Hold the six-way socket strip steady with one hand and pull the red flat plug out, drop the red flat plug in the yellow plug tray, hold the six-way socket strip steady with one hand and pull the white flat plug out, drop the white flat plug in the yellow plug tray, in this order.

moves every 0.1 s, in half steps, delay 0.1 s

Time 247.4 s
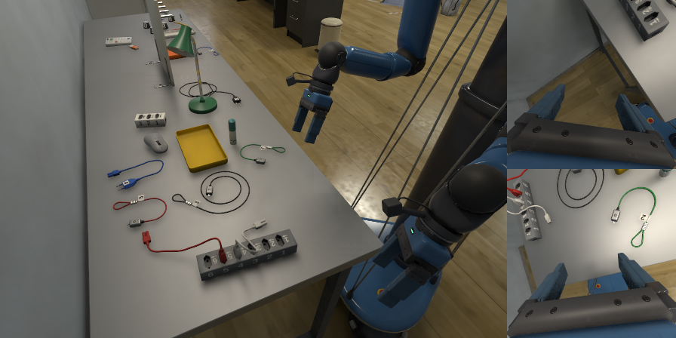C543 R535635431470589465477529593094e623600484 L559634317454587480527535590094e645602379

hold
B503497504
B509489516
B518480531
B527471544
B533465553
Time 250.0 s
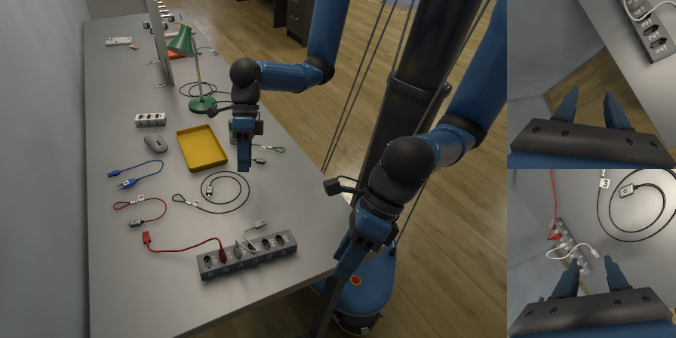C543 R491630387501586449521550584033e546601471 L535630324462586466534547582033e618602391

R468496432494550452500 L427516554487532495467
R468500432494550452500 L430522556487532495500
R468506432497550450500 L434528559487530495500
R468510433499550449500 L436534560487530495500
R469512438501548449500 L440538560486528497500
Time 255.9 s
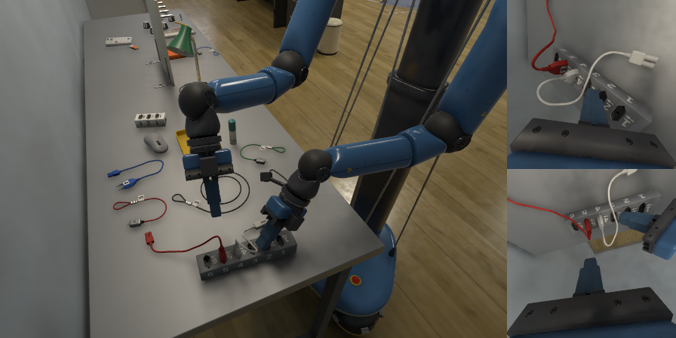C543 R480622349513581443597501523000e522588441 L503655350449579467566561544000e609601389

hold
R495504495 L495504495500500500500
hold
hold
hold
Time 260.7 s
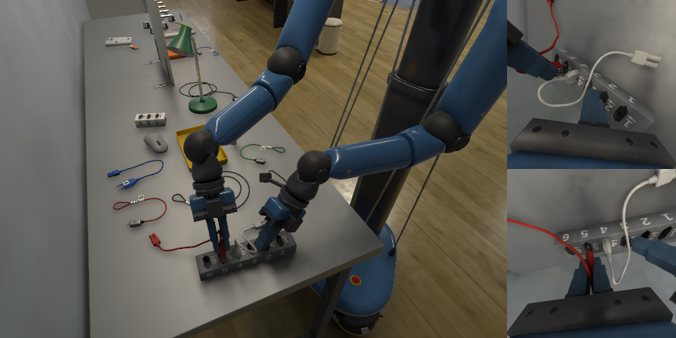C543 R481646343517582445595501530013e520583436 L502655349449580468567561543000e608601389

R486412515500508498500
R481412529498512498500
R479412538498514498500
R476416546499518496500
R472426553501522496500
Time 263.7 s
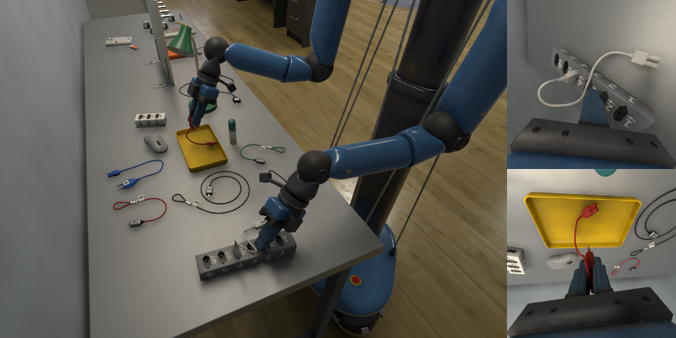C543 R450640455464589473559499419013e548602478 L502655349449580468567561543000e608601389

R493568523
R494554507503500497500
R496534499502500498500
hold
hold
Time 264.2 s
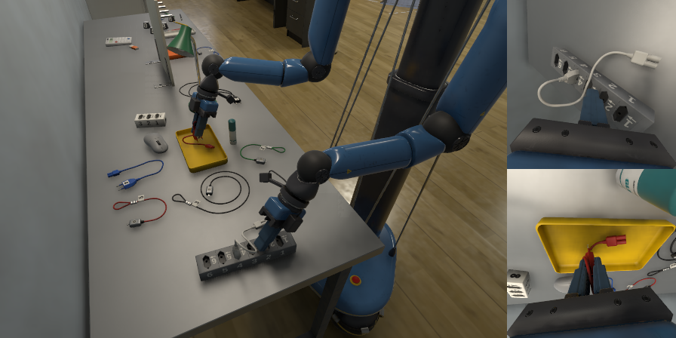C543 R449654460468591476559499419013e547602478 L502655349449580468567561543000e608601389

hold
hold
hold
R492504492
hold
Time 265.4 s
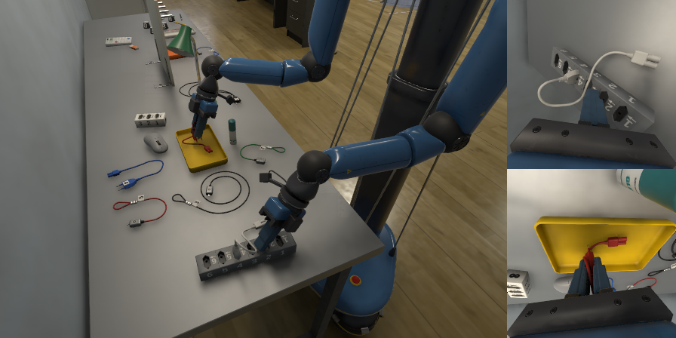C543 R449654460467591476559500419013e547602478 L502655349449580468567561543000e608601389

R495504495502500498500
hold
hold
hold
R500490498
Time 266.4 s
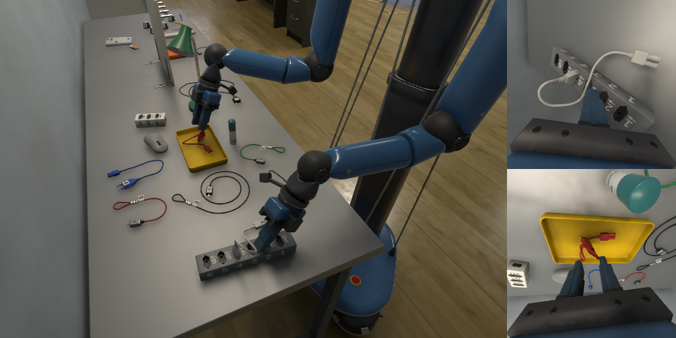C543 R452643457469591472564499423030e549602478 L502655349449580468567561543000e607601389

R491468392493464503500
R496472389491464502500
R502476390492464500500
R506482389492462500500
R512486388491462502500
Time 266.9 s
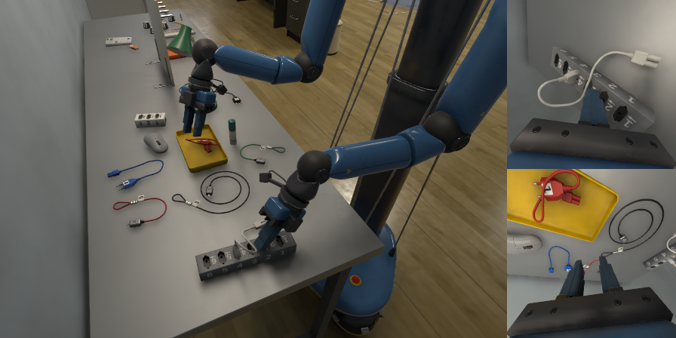C543 R453632427480588457587496452030e537600473 L502655349449580468567561543000e608601389

R519490387491464502500
R525492387491466502500
R530498390489466502500
R534502391489464502500
R540506392490464500500
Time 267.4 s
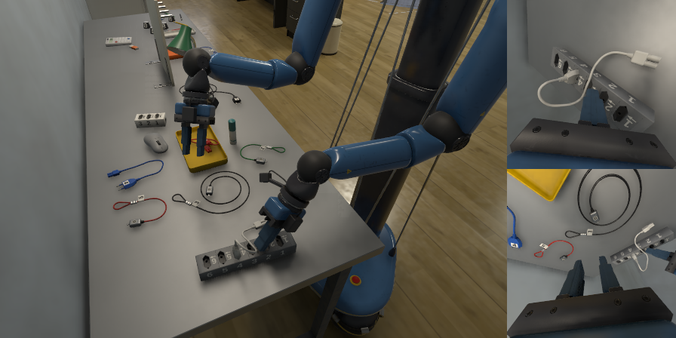C543 R459629401492584446598496480030e532599467 L502655349449580468567560543000e608601389

R546512395490466500500
R551516399489468502500
R554518401489468502500
R557520406490468500500
R553520417490472500500
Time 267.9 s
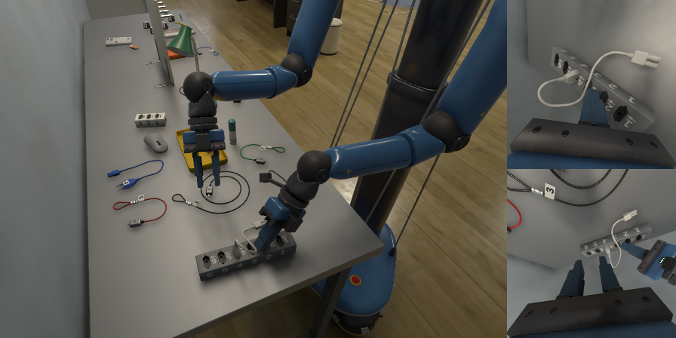C543 R475631371512577438599498516030e528595456 L502655349449580468567561543000e608601389

R539518435492480500500
R522514456496488499500
R507508479498494500500
R495506493
hold
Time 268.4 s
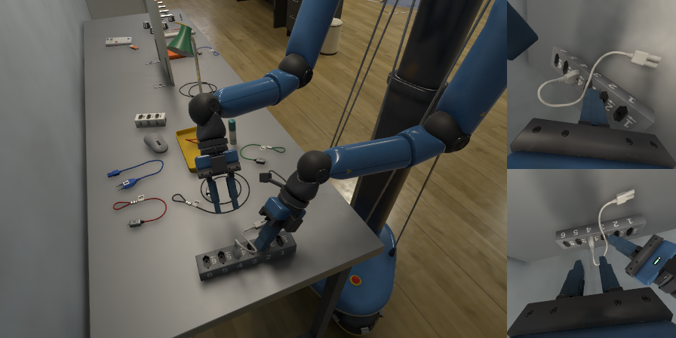C543 R484633359520574436595500530030e528594452 L502655349449580468567560543000e608601389

hold
hold
hold
R493508494
hold
hold
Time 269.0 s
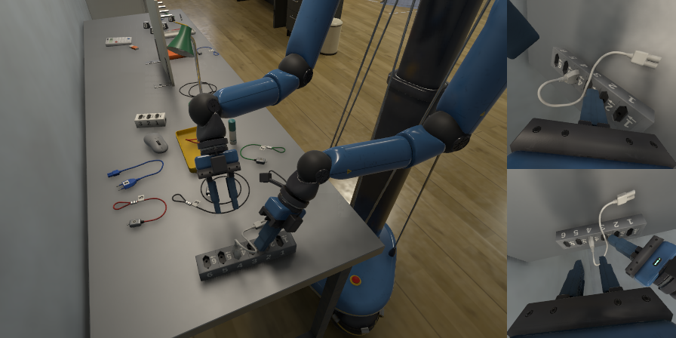C543 R484634359520574436595500530030e528594452 L502655349449580468567561543000e608601389

hold
R500522482510500502496
R505540466518498504500
R510554455518498504500
R510564453512500503500
R508564455506500501500
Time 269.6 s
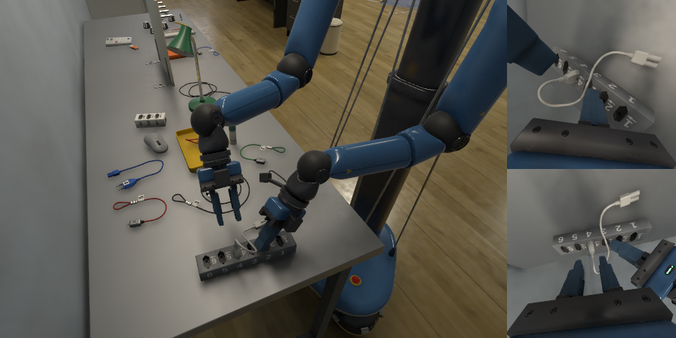C543 R486640354519580443595499531028e526592447 L502655349449580468567561543000e608601389

R505556460
R505548466
R504540474
R498524483
R496512491
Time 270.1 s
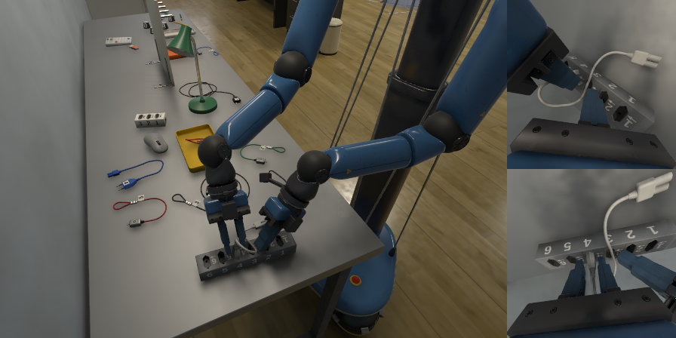C543 R489654345518582445595499531026e524586438 L502655349449580468567560543000e608601389

hold
hold
R495506495502500500474
hold
hold
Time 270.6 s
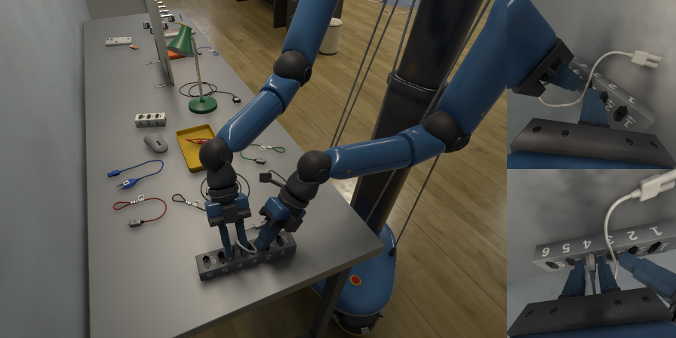C543 R489655345518582446595500531026e524586438 L502655349449580468567561543000e608601389

R493504496
hold
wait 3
R493500494
R491496494
R491490494
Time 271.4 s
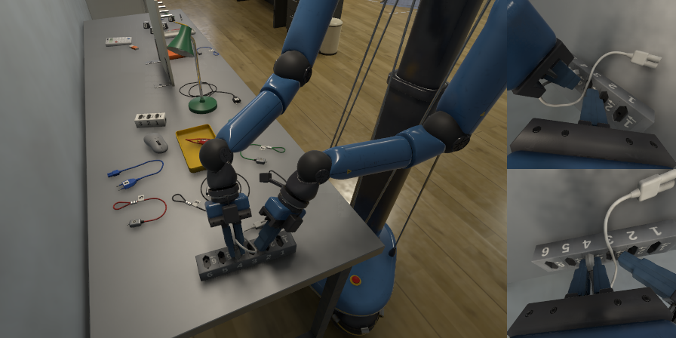C543 R489655345518582446595500531013e524587438 L502655349449580468567560543000e608601389

R491484494
R493480494
R493478492498500500500
R493484494
R493490496
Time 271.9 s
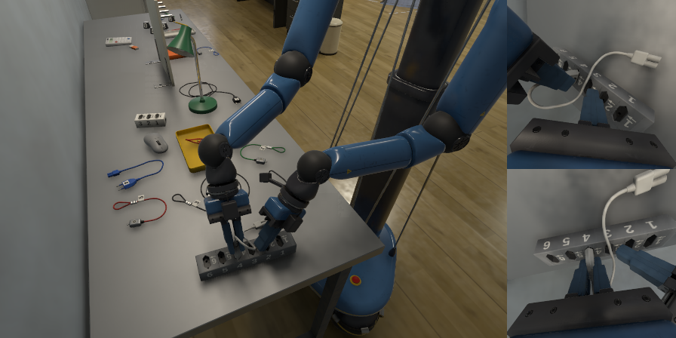C543 R489650344518582446595500531013e524587438 L502655349449580468567561543000e607601389

R495498497
hold
R495506495
hold
R495502495
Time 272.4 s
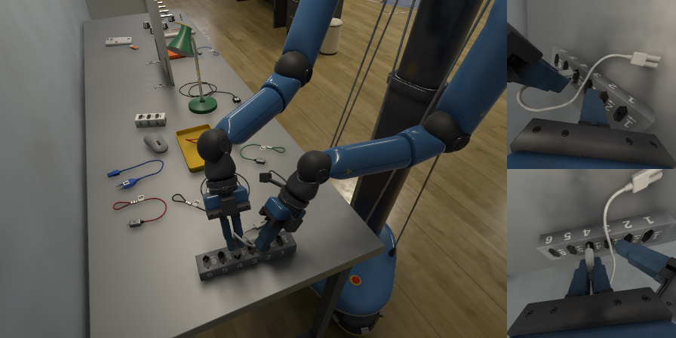C543 R489648344518582445595500531013e525587439 L502655349449580468567561543000e608601389

R495482495
R495456497
R491432502500502498500
R487418512500506498500
R484412525500510498500
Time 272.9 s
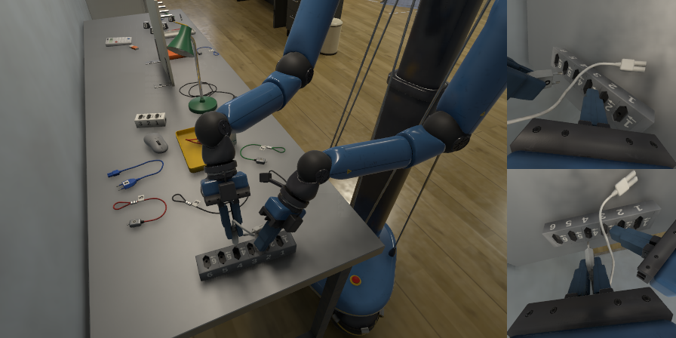C543 R488633346517582445596500529013e526589441 L502655349449580468567561543000e608601389

R484414535498514498500
R480418545498518498500
R476424554500520498500 L508550500
R471434565502524498500 L506536499506500493500
R469448575502530498500 L506520501503500495500
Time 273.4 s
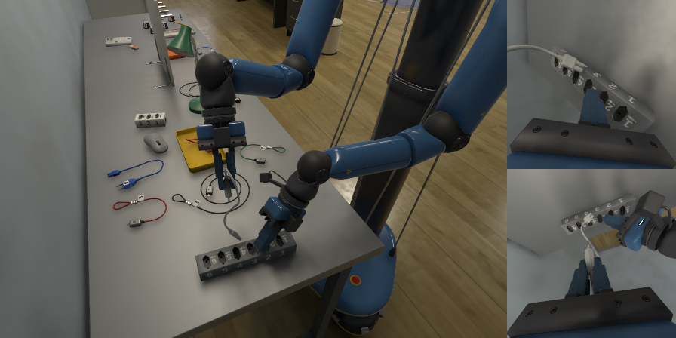C543 R485611360508581442599500513013e528593448 L502655349449580468567560543000e607601389

R469464583504532499500 L506502501503500497500
R472474590504534499500 L505480503502500498500
R475480595502536500500 L507456506
R477484597502536500500 L512442511500500498500
R477486597502536500500 L524442520501498496500
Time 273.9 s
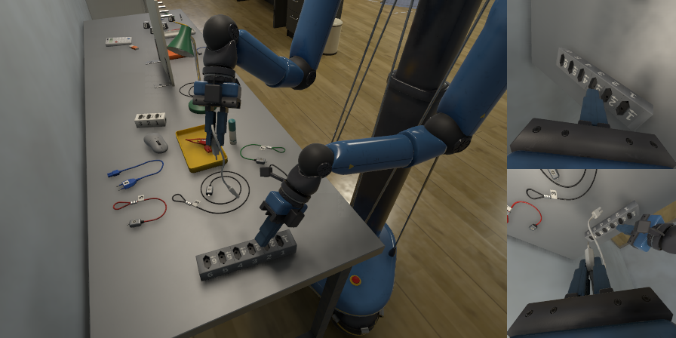C543 R477602386488582444598499478013e534598462 L503647350450581468568559543000e610602390

R474490592502538500500 L532446523503498497500
R474494589502538498500 L527458518503500497500
R475496587502536498500 L518472512501500496500
R475498587502536498500 L508484508
R477500585502536500500
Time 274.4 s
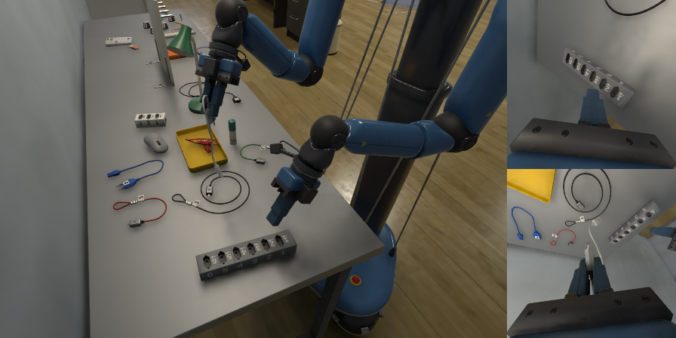C543 R471600409472583451586499450013e540600469 L509637354452582469569557544000e614602391

R478500583502536500500
R478502583502536500500
R478504581502538500500
R481504578502538502500
R481504578500536502500
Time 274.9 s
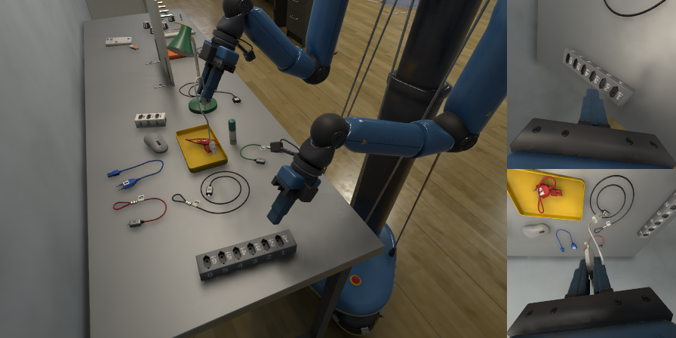C543 R466600431458583464564500423013e547602475 L509637355452582469569557544000e614602391

R481504578500536502500
R479504577499536504500
R481508576499536506500
R484524572499534506500
R486544563499530504500
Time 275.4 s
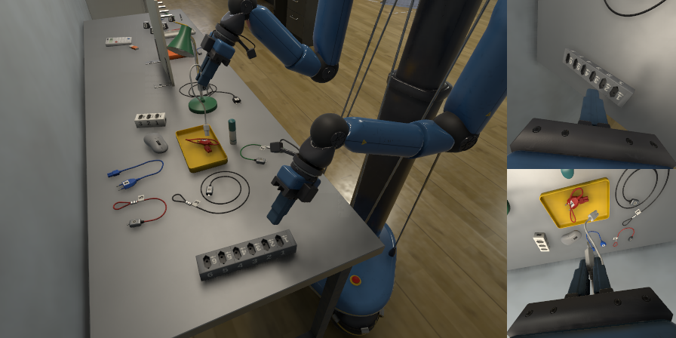C543 R461601453445581480535500406013e554602478 L509637355452582469569557544000e614602391

R493570533500520500500
R502590502501510494500
R503598478502502490500
R499596465503500486500
R495590458503500484500
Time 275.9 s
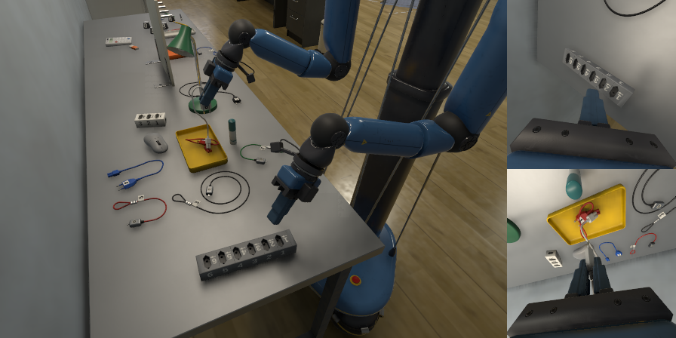C543 R459626455448585488522500403013e563602481 L509637355452582469569557544000e614602391

R492586453504500482500
R493584456504500482500
R494580464503500484500
R497568477
R502552490501498496500
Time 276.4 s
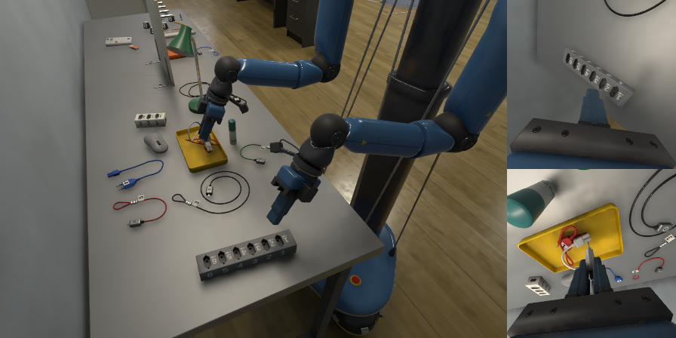C543 R457648444460591491522500402013e555602479 L509637355453582469569557544000e614602391

R502528498
hold
R500500500
hold
hold
hold
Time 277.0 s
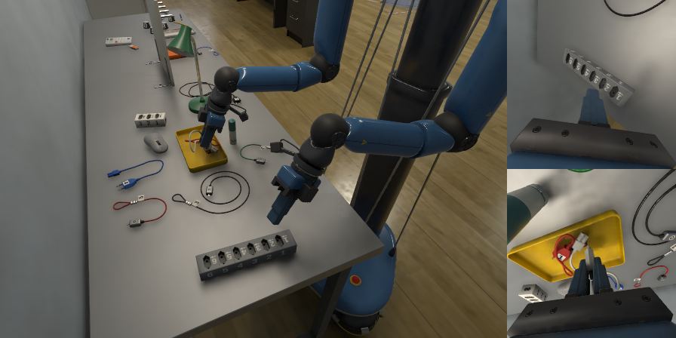C543 R457652444461592491523500403013e555602479 L509637355452582469569557544000e614602391

R502498500
R505496503 L500500500
R505494505
R503494503
hold
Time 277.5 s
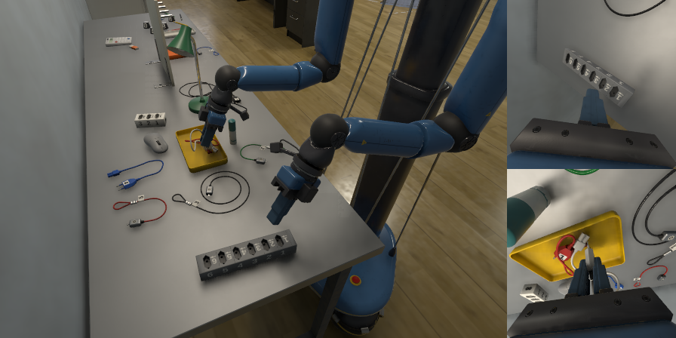C543 R458651445461592491523500403013e555602479 L509637355452582469569557544000e614602391

L498500500
hold
R500500500500500500517 L500500500502500500526
hold
hold
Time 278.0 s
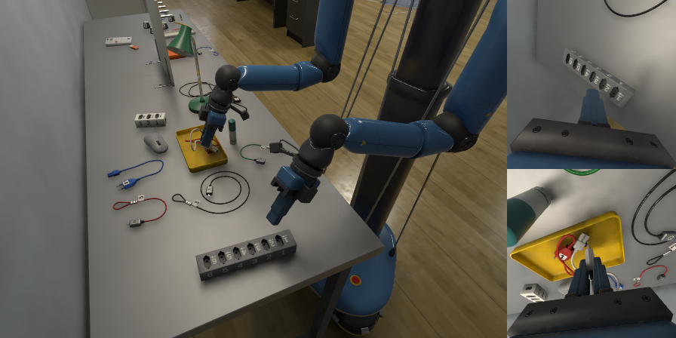C543 R458651445461592491523500403013e556602479 L509637355452583470569556545000e614602391

hold
hold
hold
hold
hold
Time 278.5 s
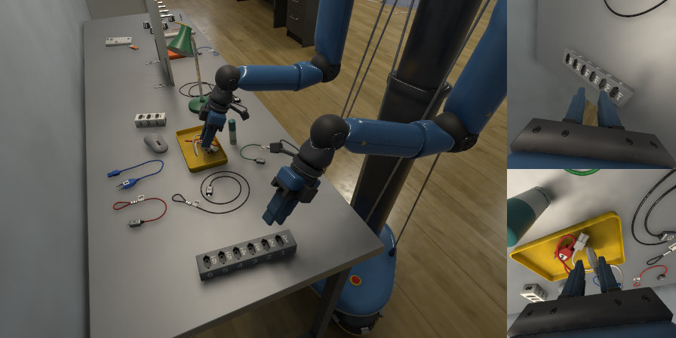C543 R458651445461592491523500403030e556602479 L509637355452583470569556545026e614602391

R502500502
R515488505
R531472507
R543454509499500504500
R546434512498500510500
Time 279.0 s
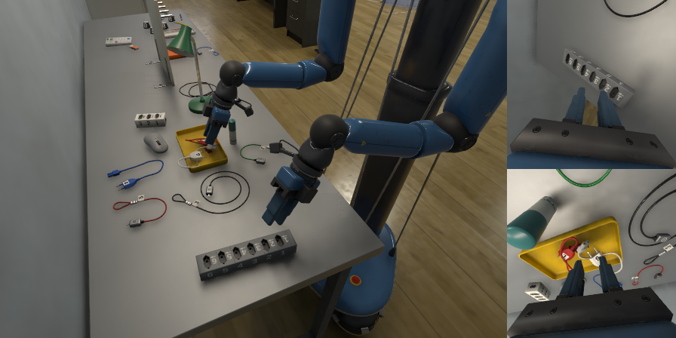C543 R464645446460591491523500403030e561602481 L509637355452583470569556545026e614602391

R539420511496500518500
R529416506495500521500
R520426504494500519500
R514444503495500513500
R506470501498500508500
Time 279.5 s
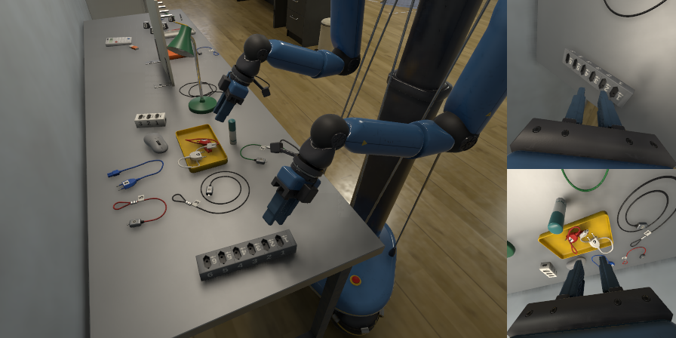C543 R472625448446583487523500403030e573600487 L509637355452583470569556545026e614602391

R500490500
hold
hold
hold
hold
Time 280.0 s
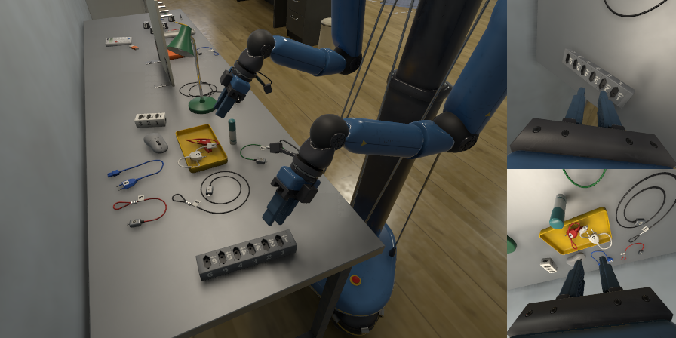C543 R472624448445582487523500403030e574599487 L509637355452583470569556545026e614602391

hold
hold
hold
hold
hold
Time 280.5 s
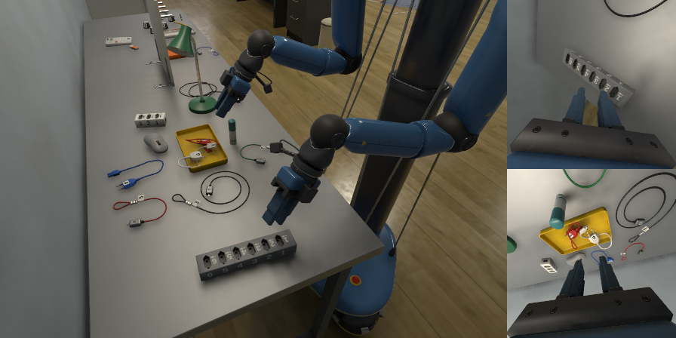C543 R472624448445582487523500403030e574599487 L509637355452583470569556545026e614602391

done
